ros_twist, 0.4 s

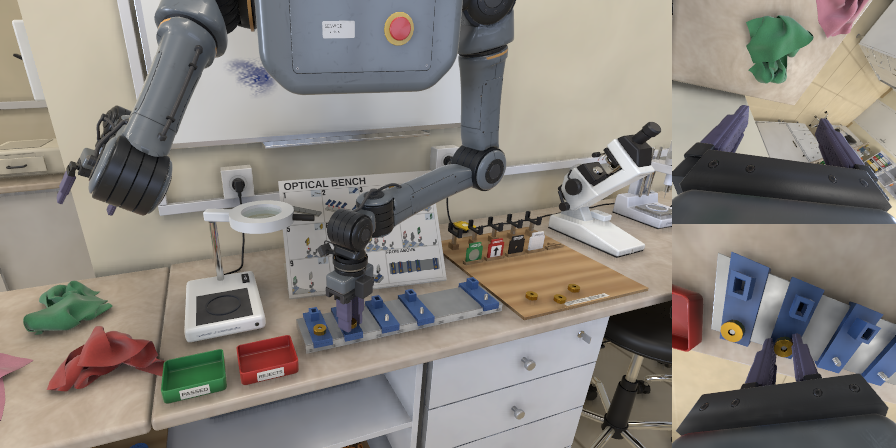R -73 19 49, 0 0 -100, 63 -77 0, 25. L 191 592 257, 0 57 -82, -48 72 50, 94. Base. Camera -766 142 562, 91 -13 -39, -14 -99 -2

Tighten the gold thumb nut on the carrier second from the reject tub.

right_twist: {linear: {x: 0.001, y: 0.000, z: -0.001}, angular: {x: 0.00, y: 0.00, z: -2.16}}
right_gripper: {position: 0.000}
left_twist: {linear: {x: 0.000, y: 0.000, z: 0.000}, angular: {x: 0.00, y: 0.00, z: 0.00}}
left_gripper: {position: 0.094}
cmd_vel: {linear: {x: 0.000, y: 0.000}, angular: {z: 0.000}}
